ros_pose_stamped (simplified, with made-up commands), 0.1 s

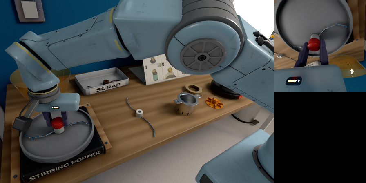R 461 540 83, 0 0 -100, 38 92 0, 30. Camera 75 541 440, 67 -48 -57, -51 -85 11
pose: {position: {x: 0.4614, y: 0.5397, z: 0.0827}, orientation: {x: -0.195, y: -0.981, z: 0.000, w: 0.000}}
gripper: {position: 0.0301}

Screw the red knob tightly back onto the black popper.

pose: {position: {x: 0.4662, y: 0.5355, z: 0.0797}, orientation: {x: -0.433, y: -0.901, z: 0.003, w: -0.002}}
gripper: {position: 0.0000}
